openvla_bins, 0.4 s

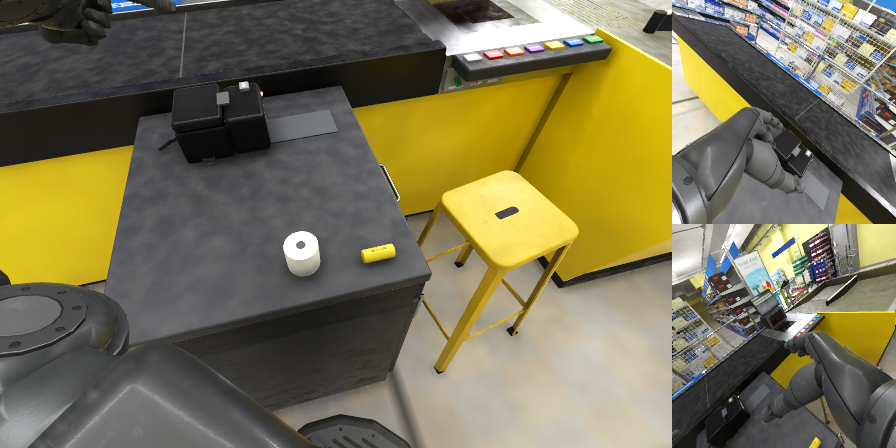R 125 -188 209, -54 -28 79, 75 -58 31, 96, tips 15 -12 123, 21 106 124, 4 106 125, -13 107 122, -28 104 102. L -247 -264 399, 36 -31 88, 93 23 -30, 62, tips 15 6 124, 15 -98 125, 6 -44 75, -10 -41 66, -21 -39 60. Camera 526, -3 -62 -79

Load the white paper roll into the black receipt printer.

128 128 129 128 128 128 255 128 128 128 128 128 128 128 128 128 128 128 128 128 128 128 130 123 183 87 124 162 109 128 121 128 128 136 128 128 128 128 128 128 128 128 128 128
